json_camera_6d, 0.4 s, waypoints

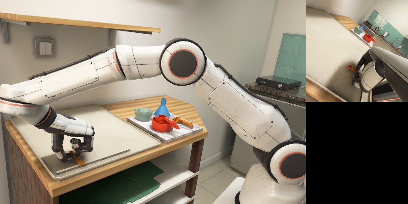R -257 187 794, 0 92 40, 70 -28 66, 0, tips 25 53 155, 26 79 157, 9 62 95, -14 58 85, -30 57 77. Base. Camera 1328, 9 -95 -30
{"arm": {"position": [-0.257, 0.187, 0.794], "rotation": [-0.716, -0.278, 0.640, 0.698, -0.282, 0.658], "gripper": 0.000, "thumb": [0.025, 0.053, 0.155], "index": [0.026, 0.079, 0.157], "middle": [0.009, 0.062, 0.095], "ring": [-0.014, 0.058, 0.085], "little": [-0.030, 0.057, 0.077]}, "base": [0.000, 0.000, 0.000]}

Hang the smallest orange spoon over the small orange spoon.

{"arm": {"position": [-0.249, 0.160, 0.792], "rotation": [-0.719, -0.272, 0.639, 0.695, -0.283, 0.661], "gripper": 0.000, "thumb": [0.025, 0.056, 0.153], "index": [0.026, 0.076, 0.156], "middle": [0.009, 0.062, 0.094], "ring": [-0.014, 0.059, 0.084], "little": [-0.030, 0.057, 0.077]}, "base": [0.000, 0.000, 0.000]}
